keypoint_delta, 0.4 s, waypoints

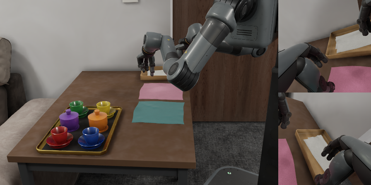R 172 496 1562, -12 99 -2, -53 -5 84, 49, tips 17 14 123, 27 79 125, 6 80 125, -13 40 67. L 28 497 1480, 7 99 10, 44 6 -90, 51, tips 17 -14 123, 27 -83 125, 6 -81 125, -13 -40 67. Base. Camera 584, -2 38 92, 100 4 0

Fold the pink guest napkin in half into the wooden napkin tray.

R483505488516500507494501477t500501500i500499500m500499500r500500500 L515506454505500511483503486t500501500i500503499m500502500r500500500 B500500500
